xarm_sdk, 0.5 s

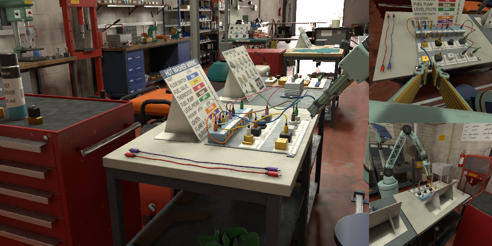R 630 -184 1020, -8 -65 -76, -100 8 3, 13. Base. Camera 1791 189 1315, -75 -59 -28, -61 79 -3
arm.set_servo_cartesian([629.7, -183.6, 1019.6, 177.5, -40.7, -92.8])
arm.set_gripper_position(65)
base.move(0.0, 0.0, 0.0)

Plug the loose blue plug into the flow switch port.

arm.set_servo_cartesian([644.4, -273.6, 1018.0, 179.9, -31.6, -92.3])
arm.set_gripper_position(0)
